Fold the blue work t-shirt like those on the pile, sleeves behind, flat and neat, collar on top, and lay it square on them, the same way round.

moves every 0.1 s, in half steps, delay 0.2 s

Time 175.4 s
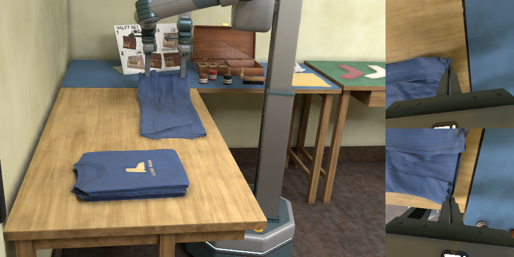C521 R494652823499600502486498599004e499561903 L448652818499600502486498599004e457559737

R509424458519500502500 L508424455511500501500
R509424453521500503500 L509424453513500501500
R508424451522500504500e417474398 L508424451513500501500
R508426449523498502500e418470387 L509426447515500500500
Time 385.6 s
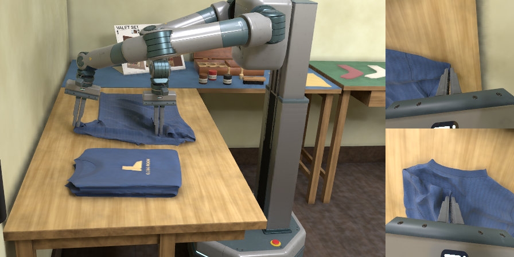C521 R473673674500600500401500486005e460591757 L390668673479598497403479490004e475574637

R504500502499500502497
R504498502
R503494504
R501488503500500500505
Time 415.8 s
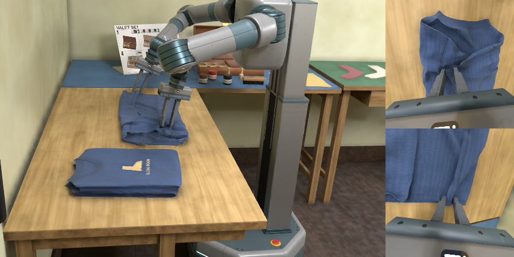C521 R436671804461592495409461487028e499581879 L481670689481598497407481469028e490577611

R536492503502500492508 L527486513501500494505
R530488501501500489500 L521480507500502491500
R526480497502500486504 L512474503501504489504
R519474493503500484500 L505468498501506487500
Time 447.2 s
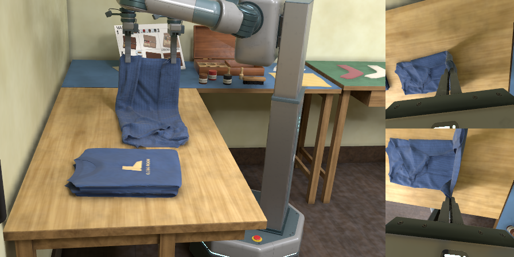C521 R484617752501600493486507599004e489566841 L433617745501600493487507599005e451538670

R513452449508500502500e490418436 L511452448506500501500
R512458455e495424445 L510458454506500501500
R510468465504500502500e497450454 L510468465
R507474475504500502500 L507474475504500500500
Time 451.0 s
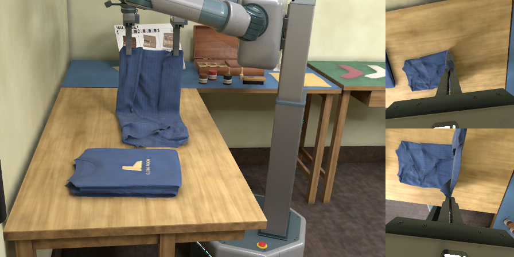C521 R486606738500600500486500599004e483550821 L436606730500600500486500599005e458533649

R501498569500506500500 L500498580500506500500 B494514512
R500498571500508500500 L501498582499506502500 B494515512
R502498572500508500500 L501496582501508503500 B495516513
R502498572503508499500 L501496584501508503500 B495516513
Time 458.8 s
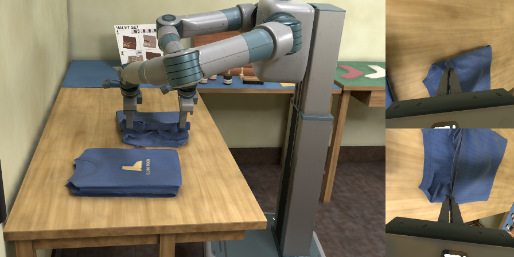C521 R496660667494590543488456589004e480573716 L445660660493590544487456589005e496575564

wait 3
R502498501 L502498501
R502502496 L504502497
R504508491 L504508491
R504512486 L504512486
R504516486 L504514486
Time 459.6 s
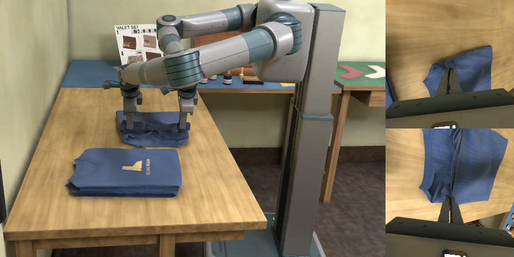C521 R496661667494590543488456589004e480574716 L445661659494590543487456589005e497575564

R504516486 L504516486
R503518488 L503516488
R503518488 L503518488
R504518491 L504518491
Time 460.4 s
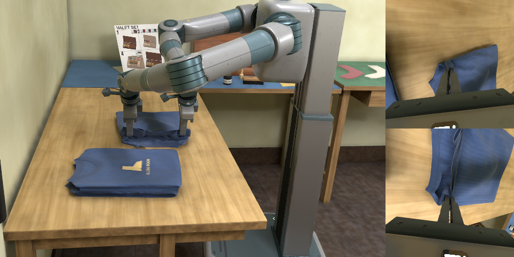C521 R497666662494590543488456589004e482578711 L446666655494590543488456589005e499578562

hold
R503496499500500500510 L503496499500500500510
R504494495500500500521 L503494495500500500521
R504492491 L504490491498500499500
R505488485496500500519 L505488485496500498518
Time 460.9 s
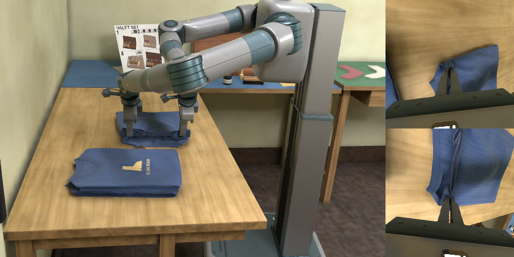C521 R497666662494590543488456589010e482578711 L446666655494590543487456589015e499578562

R505486480492500498500 L505486480492500498500
R504484478486500498517 L505484476486500498518
R505482476481500498500 L505482476481500498500
R506480474477500498514 L507480475477500498514
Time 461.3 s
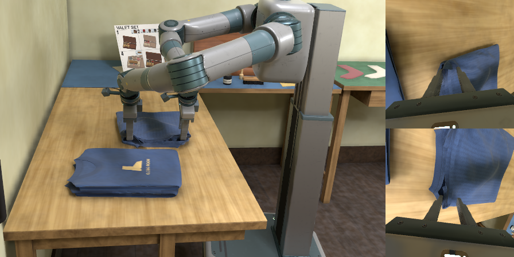C521 R497665660494591542488458590044e483578710 L446665652494591542487458590044e500577561

R505476476472500498500e484486539 L506476477472500498500
R504472478467500496504 L506472478467500496504
R503466484465500495500 L503466484465500495500
R503462493463500494500 L502460492462500496500e452446559
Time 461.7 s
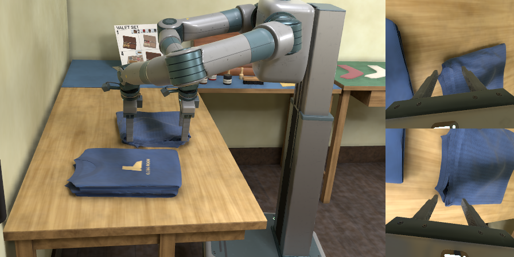C521 R498662655496595531487469594075e481576714 L447662648495595531487468594076e498573562

R502458501462500496500 L500456500462500496500e451446568
R501460507465500495500 L502458505462500496500
R503468508475500497500 L502468505473500496500
R504484506486500498500
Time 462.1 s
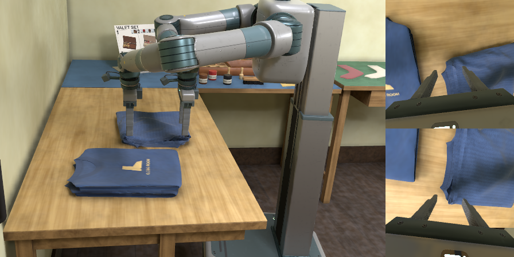C521 R498657653498599511486489598079e477574726 L447657646498599512486488598080e491565570

R504492502 L502492501
hold
hold
hold
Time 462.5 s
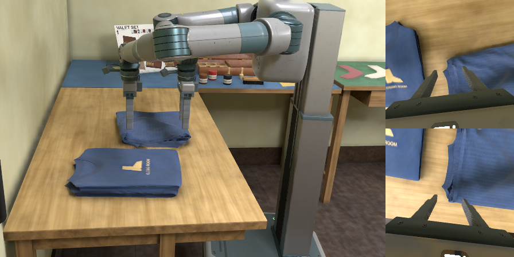C521 R498653654500600500486500599079e476574735 L447653647500600501486499599080e487560576

hold
hold
L503498504
hold
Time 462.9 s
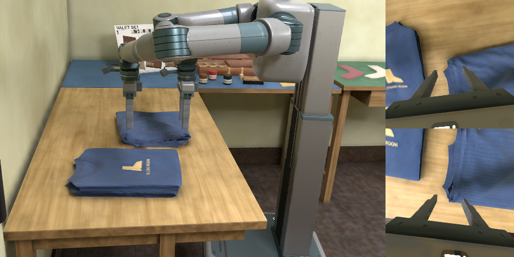C521 R498653654500600500486500599079e476574735 L447653647500600500486500599080e487560576

hold
R498500510 L501498512
R495500520500500500503 L501498521500500500503
R489500533 L502500534
R487502542500500500506 L504500544
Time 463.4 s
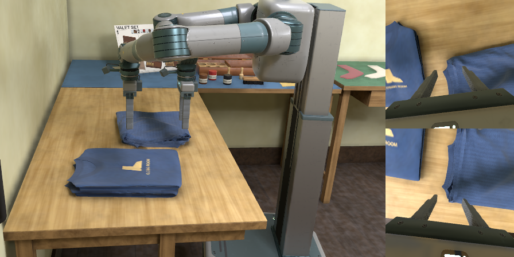C521 R498653655500600500486500599079e476574735 L447653648500600501486499599081e487560576

R483504556500498500500 L504504557
R481508564500498500508 L505506566500498500505
R480510572 L502510572
R481514573500498500500 L501514573e472510564
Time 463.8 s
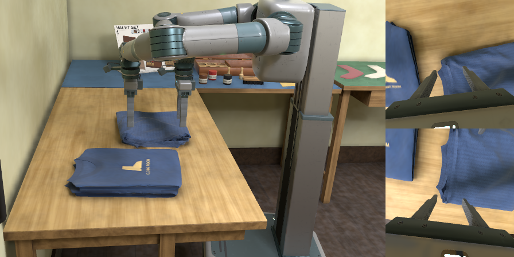C521 R495654661500600500486500599083e475574741 L447654655500600500486500599088e484561581

R483518574e503502574 L499518574499498502500e471514568
R485520575 L495520573e476516570
R486522573500498500500 L494522570500498500500
R489530570500498500503 L493530567500498500503
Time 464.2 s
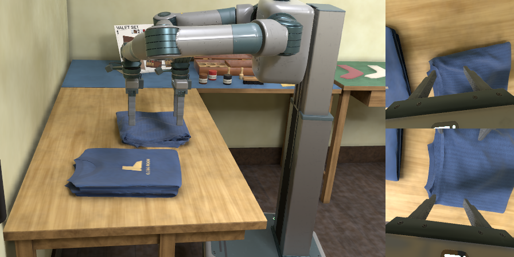C521 R492657673500600500485500599087e475575753 L447656666500600500485500599088e480563591

R491542562 L495542559
R492548551 L495548548
R496552533500498500500 L497552530
R501552518 L500552515
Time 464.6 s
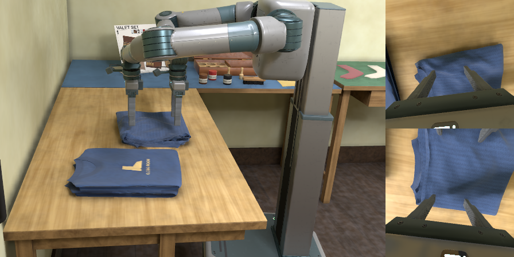C521 R490662684500600500484500599090e476576764 L445662677501600500484500599091e477567601

R501544507 L502544505
R502536501 L502534501502498501497
L500520500
R503510499502500501497 L502510501
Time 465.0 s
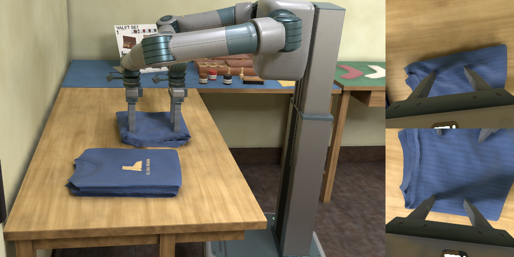C521 R489670687500600500483500599090e478581768 L445670679500600500484500599090e477573606

R502504501500500500490
hold
R502502501500500500509
L502500501500500500503
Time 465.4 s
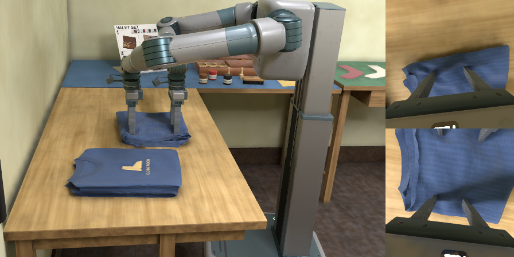C521 R489672687500600500483500599080e478583768 L445672679500600500483500599088e477574606

hold
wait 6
R503500504500498500500 L504500497500496500500
R504500506500494500500 L505500494500492500500
R504502511500488500500 L508502488500488500500
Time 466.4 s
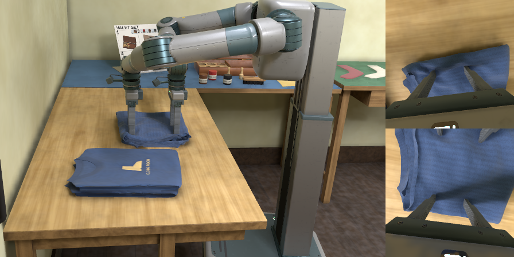C521 R489672687500600500483500599089e478583768 L445672679500600500483500599091e477574606

R505502513500482500500 L509502485500482500497
R505502518500476500500 L512502479500478500500
R504502520500472500500 L515502478500472500500
R502502523500470500500 L518500475500470500500
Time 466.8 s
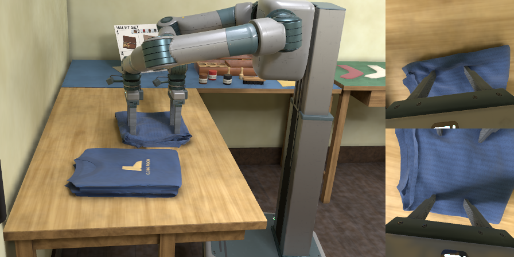C521 R489672688500600500478500597089e478582769 L445672678500600500478500597091e477575605

R501502522500470500500 L519500474500468500500
R500502524502468501500 L521502474498468499500
R501502522502468501500 L523502475498468499500
R499500522502468501500 L523502475498468499503
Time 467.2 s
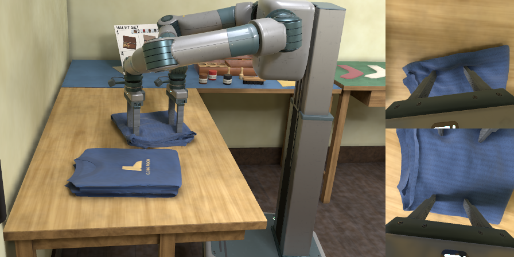C521 R489672691500600499463500593089e479581772 L447672675500600501463499593088e478575601

R499500522500468500500 L524500476500470500500
R497502521501468498500 L524500476500470500500
R497502521501470498500 L526502477500470500497e507502479
R495502520500472500500 L525502479498470499490e507500481
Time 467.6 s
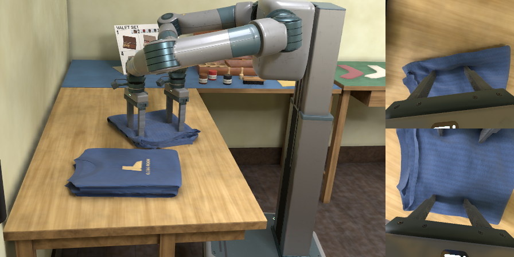C521 R489672694499600500447500585089e479579774 L450672671500600500447500585091e480575596

R496502518500474500500 L522502481498474499497e506498483
R496502514502480501500 L519500487500480500509
R498500510502484501500 L514500489500484500500
Re498492499
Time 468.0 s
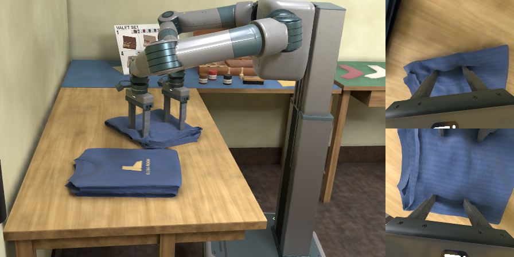C521 R488672697500600499434500576089e479577777 L454672668500600500435500576088e481575593

R500502504
hold
hold
hold
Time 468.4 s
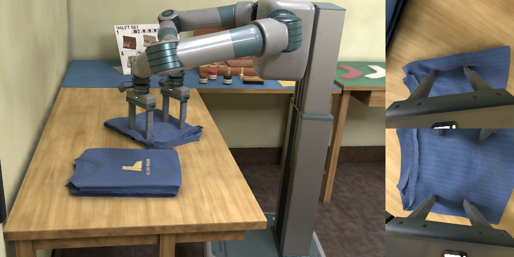C521 R488672698500600500430500571089e479576777 L455672666499600500430499571090e481575591

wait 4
R500500504500496500500 L508502497500496500500
R499500506500492500500 L511500494500492500500
R498500510500486500500 L515500492500486500500
R495502511500482500500 L518500489498480499500
R494502513500476500500 L524500487498476499500
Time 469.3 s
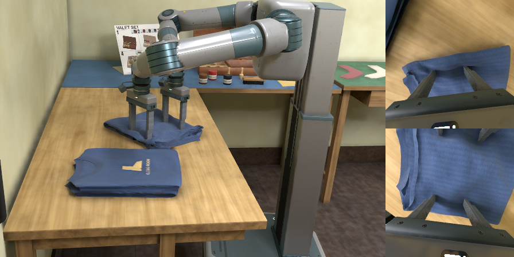C521 R487672698500600500428500570089e479576777 L456672666499600500428499570090e482575591

R491500514502472501500 L529500485500472500500
R489500515502468501500 L532502484500468500500
R489500515500466500500 L533502482501468498500
R487502514500466500500 L534500483501466498500
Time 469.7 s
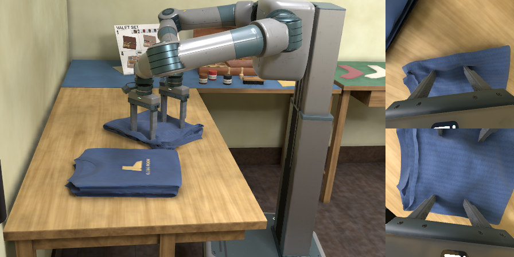C521 R486672700500600500421500561089e479574779 L459672664499600500421499561090e483575588

R488502512500466500500 L534500485500466500500
R486502511500468500500e498484499 L535500487500466500500
R486500511502468501500 L536500488498468499500
R485500508502466501500 L536502488498468499500
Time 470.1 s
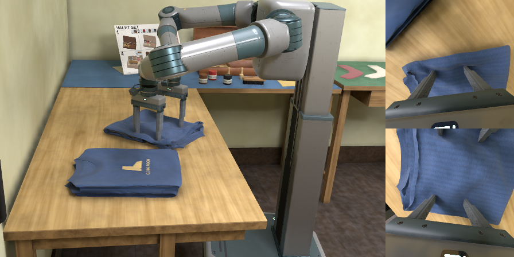C521 R484672701500600500411500545089e479573780 L464672662499600500411499545090e485577584

R486500507500466500500 L538502489498468499500
R486502507500466500500 L537502491500466500500
R484502506500466500500 L539500492501466498500
R484500506500466500500 L538500494501466498500e508506488
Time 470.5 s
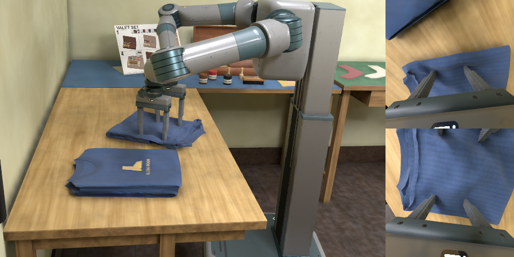C521 R482672703500600500404500528089e479570780 L469672660499600500404499529090e486578582

R483500503500466500500 L536500493500466500500
R484500501499466502500 L537500495500466500500
R485502500499468502500 L537500497500468500500
R485502500500470500500 L536500499500470500500
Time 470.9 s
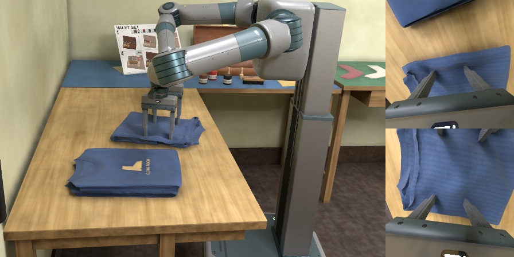C521 R479672703500600500401500510089e479568780 L474672659500600500401500510090e488579579

R487500499500474500500 L531500499500474500500
R489500499500478500500 L527500499500478500500
R492500498500484500500 L520500500499484497500
L513500500499490497500
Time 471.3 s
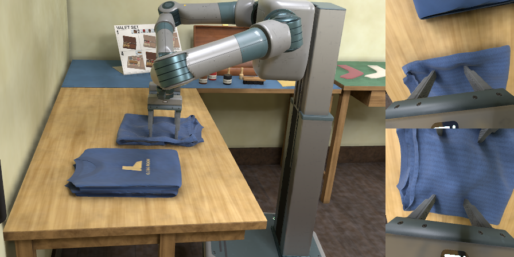C521 R477672703500600500400500494089e479567780 L479672659499600500400499494090e489581578

hold
L506502501500498500500
R500502500501498503500 L504502500
hold
